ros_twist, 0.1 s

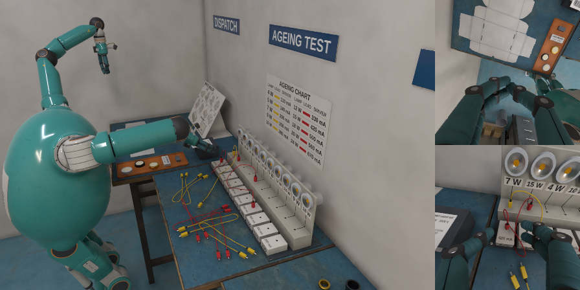R 632 -39 134, 79 -17 -59, -11 -98 13, 45, tips 0 -32 146, 12 30 147, -12 31 147. L 330 511 467, 0 0 -100, 0 -100 0, 0, tips 0 6 145, 12 -3 146, -12 -3 146. Base. Camera -40 -1202 824, 47 76 -45, 84 -54 -3

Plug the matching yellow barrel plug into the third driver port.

right_twist: {linear: {x: -0.003, y: -0.003, z: 0.010}, angular: {x: 0.18, y: 0.00, z: -0.09}}
right_gripper: {position: 0.043}
right_thumb: {thumb_x: 0.000, thumb_y: 0.041, thumb_z: 0.000}
right_index: {index_x: 0.000, index_y: -0.035, index_z: 0.003}
right_middle: {middle_x: 0.000, middle_y: -0.032, middle_z: -0.005}
left_twist: {linear: {x: 0.000, y: 0.000, z: 0.000}, angular: {x: 0.00, y: 0.00, z: 0.00}}
left_gripper: {position: 0.000}
left_thumb: {thumb_x: 0.000, thumb_y: 0.000, thumb_z: 0.000}
left_index: {index_x: 0.000, index_y: 0.000, index_z: 0.000}
left_middle: {middle_x: 0.000, middle_y: 0.000, middle_z: 0.000}
cmd_vel: {linear: {x: 0.000, y: 0.000}, angular: {z: 0.00}}
